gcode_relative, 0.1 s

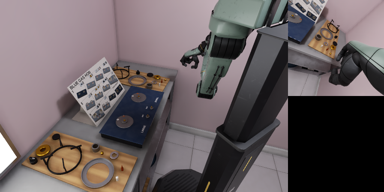R 517 -316 206, 3 -8 -100, 92 38 0, 17, tips 22 29 129, 23 80 130, 8 52 90, -13 48 80. Base. Camera -322 630 865, 66 -44 -61, -54 -84 1

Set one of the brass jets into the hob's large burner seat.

G91 G1 X7.8 Y22.7 Z-4.1 A-0.3 B-0.2 C1.5 S11.8
M100 (thumb) 0.4 5.5 -2.3
M100 (index) 1.1 -6.9 -2.1
M100 (middle) -0.4 0.0 -1.3
M100 (ring) -0.3 0.0 -1.3
